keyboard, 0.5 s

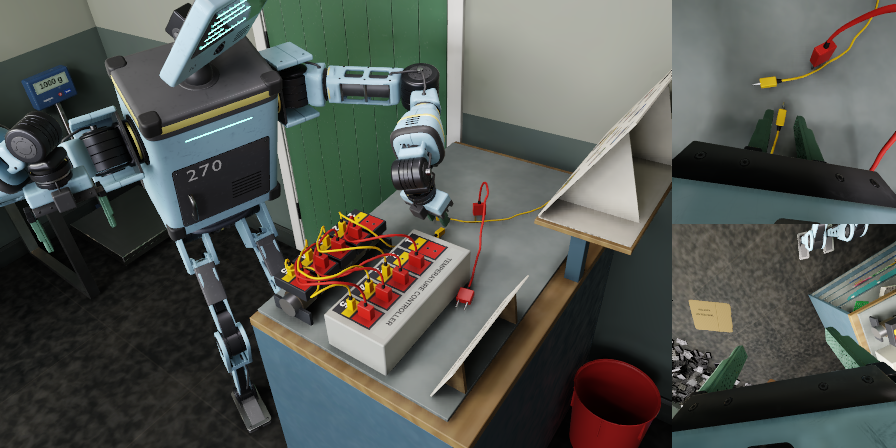R -567 626 873, 0 100 0, 85 0 52, 110. L 158 869 1134, 33 88 34, 72 0 -70, 30. Base. Camera 936, -7 60 80, 99 11 0

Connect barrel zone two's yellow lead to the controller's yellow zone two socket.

L> d1 f35 w2 i1 l1
